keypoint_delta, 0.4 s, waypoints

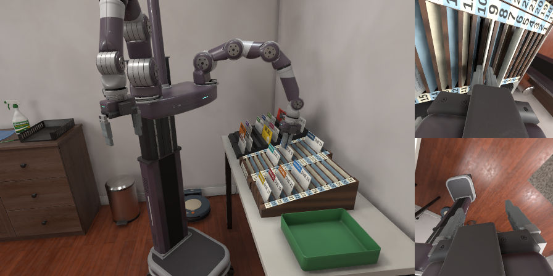R -279 277 749, 0 100 0, -64 0 -77, 94. L 373 531 1186, -18 98 -2, -98 -18 -7, 11. Base. Camera 671, -2 37 93, 100 5 0

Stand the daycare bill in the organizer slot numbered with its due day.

R500500500500499502500500502 L502488501500500499500501499 B500499500
